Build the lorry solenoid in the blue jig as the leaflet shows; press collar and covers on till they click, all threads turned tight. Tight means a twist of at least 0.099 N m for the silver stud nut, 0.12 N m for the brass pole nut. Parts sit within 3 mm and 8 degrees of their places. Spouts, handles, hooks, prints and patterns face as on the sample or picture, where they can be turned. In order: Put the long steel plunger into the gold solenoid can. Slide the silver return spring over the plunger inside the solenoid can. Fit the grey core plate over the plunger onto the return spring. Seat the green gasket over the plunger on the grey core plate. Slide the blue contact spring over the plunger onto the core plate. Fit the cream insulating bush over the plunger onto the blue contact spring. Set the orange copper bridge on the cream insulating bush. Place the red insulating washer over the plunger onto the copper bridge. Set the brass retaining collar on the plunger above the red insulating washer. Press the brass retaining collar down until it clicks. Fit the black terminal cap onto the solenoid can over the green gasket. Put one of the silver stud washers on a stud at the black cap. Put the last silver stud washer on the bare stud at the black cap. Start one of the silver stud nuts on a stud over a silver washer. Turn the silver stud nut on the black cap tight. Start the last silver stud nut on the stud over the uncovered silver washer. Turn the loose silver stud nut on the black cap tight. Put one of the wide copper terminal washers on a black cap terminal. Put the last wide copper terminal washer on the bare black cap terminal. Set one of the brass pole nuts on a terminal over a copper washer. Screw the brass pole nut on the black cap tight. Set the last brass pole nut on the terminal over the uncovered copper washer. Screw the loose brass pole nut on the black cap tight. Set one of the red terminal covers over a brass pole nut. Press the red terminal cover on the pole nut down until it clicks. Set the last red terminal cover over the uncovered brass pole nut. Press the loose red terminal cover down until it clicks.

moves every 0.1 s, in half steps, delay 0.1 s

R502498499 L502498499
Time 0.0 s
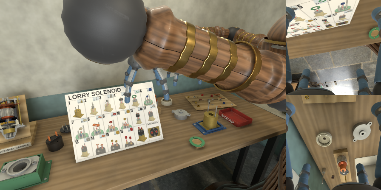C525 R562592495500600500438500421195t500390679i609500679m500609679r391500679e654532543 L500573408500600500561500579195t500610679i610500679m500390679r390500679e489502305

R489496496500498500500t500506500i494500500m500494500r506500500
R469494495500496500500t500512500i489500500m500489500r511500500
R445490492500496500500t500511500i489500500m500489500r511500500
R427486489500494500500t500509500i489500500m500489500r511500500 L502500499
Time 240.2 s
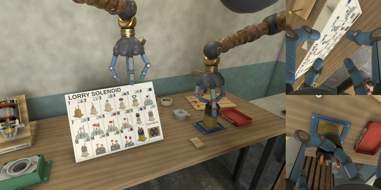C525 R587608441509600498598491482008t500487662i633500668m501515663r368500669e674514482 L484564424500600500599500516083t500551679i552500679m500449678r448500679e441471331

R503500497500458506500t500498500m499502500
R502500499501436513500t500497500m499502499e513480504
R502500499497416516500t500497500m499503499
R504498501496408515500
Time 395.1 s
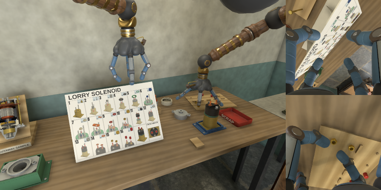C525 R590636487500600500533500594027t500476663i645500659m500523663r363500665e677508483 L484563424500600500599500516083t500551679i552500679m500449678r448500679e441471331

R502524499r494500495
R502512499
R502506499r495500496
R502504499r495500496
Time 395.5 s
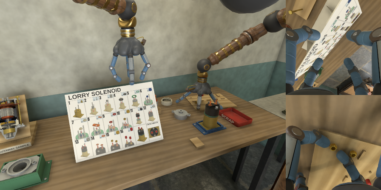C525 R590640487500600500533500594027t500476663i644500659m500523663r361500663e676511483 L484564424500600500599500516083t500551679i552500679m500449678r448500679e441471331

Rr495500496
Rr496500496
Rt500503500i502500498m500498500r497500497
Rt500505500m500495500
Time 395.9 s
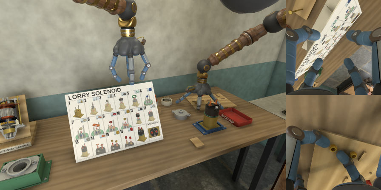C525 R590641487500600500533500594027t500477663i644500659m500523663r356500659e676511483 L484563424500600500599500516083t500551679i552500679m500449678r448500679e441471331

Rt500505500
Rt500505500m500495500
Rt500505500m500495500
Rt500505500m500495500
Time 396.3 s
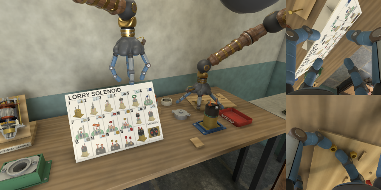C525 R590641487500600500533500594016t500483663i643500660m500518663r354500658e676511483 L484563424500600500599500516083t500551679i552500679m500449678r448500679e441471331

Rt500505500m500495500
Rt500501499i502500498m500498498r501500501
Rt500502497i499500501m500495495r507500506
Ri495500504
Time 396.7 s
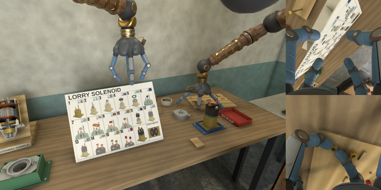C525 R590641487500600500533500594012t500485664i643500661m500517664r355500658e676511483 L484563424500600500599500516083t500551679i552500679m500449678r448500679e441471331

R502498499t500505497i493500505m500494496r508500506
R502492499i493500505m499495498r508500506
R502486499i492500506r508500506
R502480499t500504498i492500505r508500505
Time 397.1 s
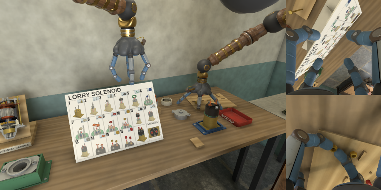C525 R590640487500600500533500594011t500486663i635500666m500516663r364500666e676510483 L484564424500600500599500516083t500551679i552500679m500449678r448500679e441471331

R502474499i492500505r508500505
R502466499i496500503m500493496r508500505
R502466499i495500503r508500504
R502478499
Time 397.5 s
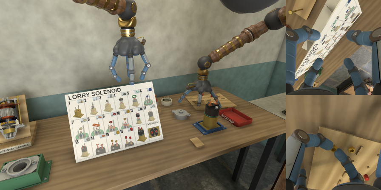C525 R590634487500600500533500594011t500486663i628500671m500516663r374500672e678506484 L484563424500600500599500516083t500551679i552500679m500449678r448500679e441471331

Ri500500499m500494496r504500502
Ri499500500
Ri498500501
R501496498
R502478499
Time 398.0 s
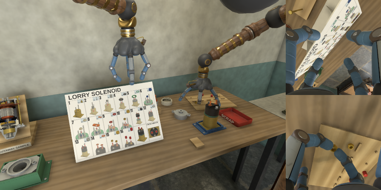C525 R590632487500600500533500594011t500486663i624500673m500516663r379500674e678505484 L484564424500600500599500516083t500551679i552500679m500449678r448500679e441471331

R503458497
R503434490500498500500
R504420480500492500500
R504424472500472500500
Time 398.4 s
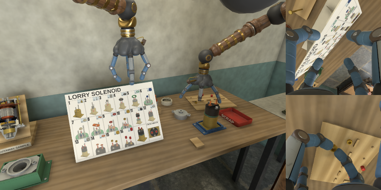C525 R590621486500600500532500595011t500486663i622500674m500516663r379500675e681496485 L484564424500600500599500516083t500551679i552500679m500449678r448500679e441471331

R504438466498452499500e503456503
R506446458498442499500e504464501
R505450454500442500500e498462501
R506456450500442500500
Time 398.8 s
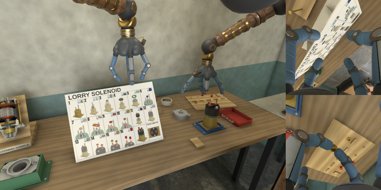C525 R591608478500600500496500600011t500486663i622500674m500516663r379500675e682486485 L484563424500600500599500516083t500551679i552500679m500449678r448500679e441471331

R506462443498442499500
R507464442498444499500
R507468440498444499500
R508470438498442499500
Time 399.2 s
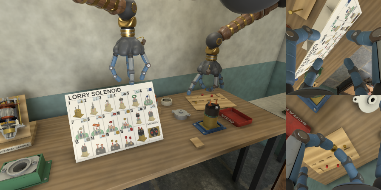C525 R592600466500600500454500589010t500486663i622500674m500516663r379500675e681478485 L484563424500600500599500516083t500551679i552500679m500449678r448500679e441471331

R506472435500442500500
R506474435500442500500
R508476438500444500500
R508478438498444499500t500504497i499500500m499495497
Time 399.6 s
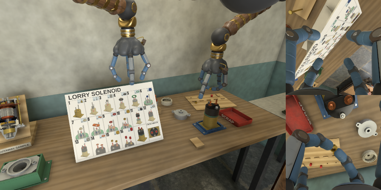C525 R592594452500600501420499560010t500486663i622500674m500516663r379500675e676471485 L484564424500600500599500516083t500551679i552500679m500449678r448500679e441471331

R508480438499446498500
R506484443501452498500
R506494450500462500500
R506508466498478499500
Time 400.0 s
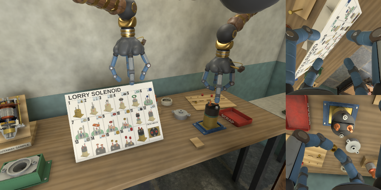C525 R593590439500600501403500525011t500486663i621500674m500516663r379500675e670467485 L484564424500600500599500516083t500551679i552500679m500449678r448500679e441471331

R504518480
R503514490
R503506497
hold
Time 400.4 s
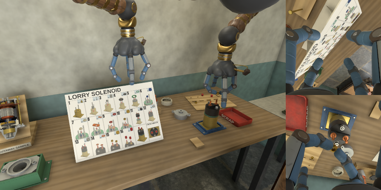C525 R594593436501600500402501519011t500486663i621500674m500516663r379500675e668470485 L484564424500600500599500516083t500551679i552500679m500449678r448500679e441471331

hold
hold
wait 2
R504512499
R505526497
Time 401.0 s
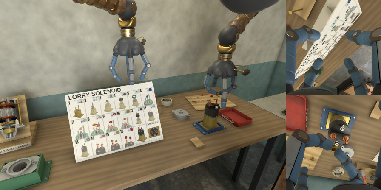C525 R594593436501600500402501519011t500486663i621500674m500516663r379500675e668471486 L484563424500600500599500516083t500551679i552500679m500449678r448500679e441471331

R503530497
R502524499
R502518499
R502510499
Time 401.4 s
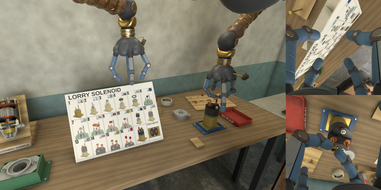C525 R594599435501600500402501520011t500486663i621500674m500516663r379500675e667475486 L484564424500600500599500516083t500551679i552500679m500449678r448500679e441471331

R502506499
R502504499
R502504499
R502504499
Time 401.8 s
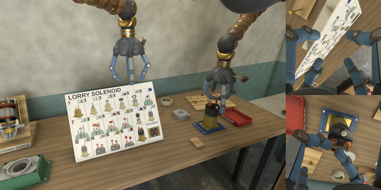C525 R594601436501600500402501520011t500486663i621500674m500516663r379500675e666476486 L484563424500600500599500516083t500551679i552500679m500449678r448500679e441471331

R502508499
R502510499
R502514499
R502514499
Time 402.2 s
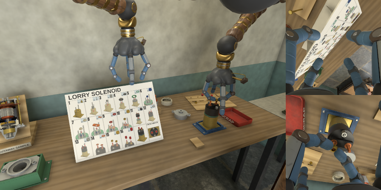C525 R594603436501600500402501519011t500486663i621500674m500516663r379500675e666478486 L484563424500600500599500516083t500551679i552500679m500449678r448500679e441471331

R502512499
R502506499
R502502499
hold
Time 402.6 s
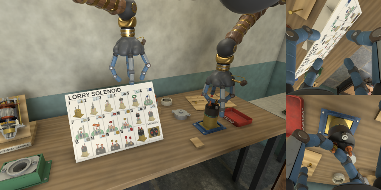C525 R594605435501600500402501519010t500486663i621500674m500516663r379500675e666480486 L484563424500600500599500516083t500551679i552500679m500449678r448500679e441471331

hold
R502500499499504502500t500506495i501500500m499491494r499500500
R502500499499514502500t500508494i499500500m499488492r501500500
R502500499500532500500i497500502r503500501e515526500
R502500499502550501500t500508494i496500502m499488492r504500502
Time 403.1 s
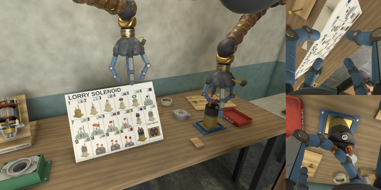C525 R594605435500600500404500527010t500486663i621500675m500516663r379500675e668482486 L484564424500600500599500516083t500551679i552500679m500449678r448500679e441471331

R502500499502572501500i496500502r503500502
R501500498500590500500r503500501
R501498498500600500500
R502500499500604500500e535560494
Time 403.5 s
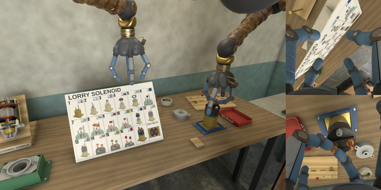C525 R594606435500600500435500576009t500486662i617500676m500515663r384500677e674492486 L484563424500600500599500516083t500551679i552500679m500449678r448500679e441471331

R501500498500604500500
R500498500500604500500e533566487
R502500501502604501500
R502500501502604501500
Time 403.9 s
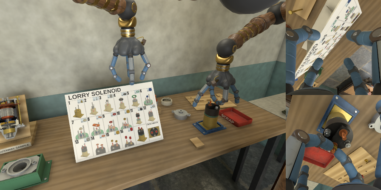C525 R593605435500600499509501600009t500486663i617500677m500515663r384500676e681507483 L484563424500600500599500516083t500551679i552500679m500449678r448500679e441471331

R502500499500592500500
R500500500500568500500e517546486
R502498499502532501500t500504497m500494496
R502498499502492501500t500499500m501500500
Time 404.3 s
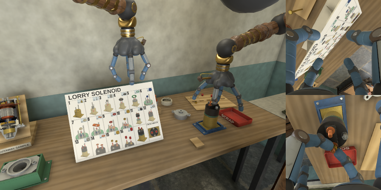C525 R593606436500600499564500577009t500486662i617500677m500515663r384500676e685516480 L484564424500600500599500516083t500551679i552500679m500449678r448500679e441472331

R502500499500454500500m500501500
R502500499500420500500t500499500m500501500
R502500499500400500500t500498499m500502499e474440517
R502498499500394500500t500497500i502500499m501503500r498500499
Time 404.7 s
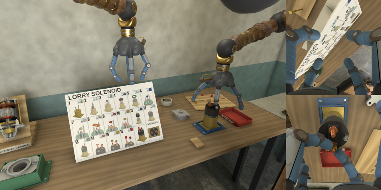C525 R593606436500600500526500596013t500484663i617500677m499517663r384500676e681506484 L484563424500600500599500516083t500551679i552500679m500449678r448500679e441471331

R504498499500396500500t500496499m501503499
R505498497498396499500e470442510
R503500497498396499500t500499500m500501500
R502500499499398502500i514500493m500499500r487500493
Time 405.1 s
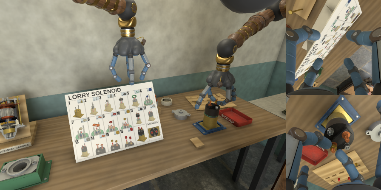C525 R594606435500600500449500586020t500480662i618500676m500520662r383500676e674493486 L484564424500600500599500516083t500551679i552500679m500449678r448500679e441471331

R504498499500402500500i520500488m500499500r484500491
R504498499500410500500i518500488r479500487
R502498499500424500500t500502500i517500487m500498500r481500487
R502498499500458500500t500505500m500495500r486500490
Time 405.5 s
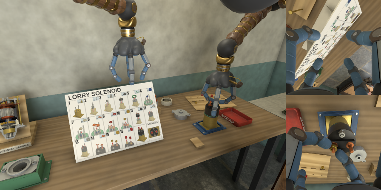C525 R594606436500600500405500532019t500481663i637500665m500519663r365500665e667481486 L484564424500600500599500516083t500551679i552500679m500449678r448500679e441471331

R502498499500496500500
R502500499498530499500t500505500m500495500e513524499
R502500499500554500500t500501499m500498499
R502500499500576500500t500504497i497500503m499494495r503500503
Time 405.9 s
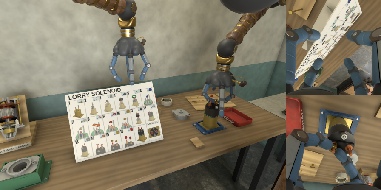C525 R594605435500600500406500535012t500484664i646500657m500516664r354500657e669484486 L484563424500600500599500516083t500551679i552500679m500449678r448500679e441471331

R502500499500594500500t500506494i493500506m499489491r507500506
R501500498500602500500t500507494i491500508m499488491r509500508e537560496
R502500499500604500500t500507495i492500507r508500507
R502498499502604501500i492500506r508500506
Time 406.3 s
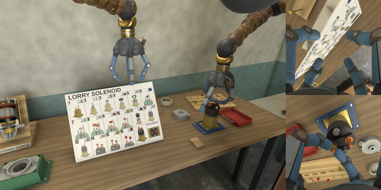C525 R594606435500600500452501587010t500485662i639500663m499515662r361500663e676496486 L484564424500600500599500516083t500551679i552500679m500449678r448500679e441471331

R502498499502604501500i492500506m501489493r508500506e532562489
R502498499500604500500i494500504r506500504
R502498499500604500500
R502498499502590501500e526560483
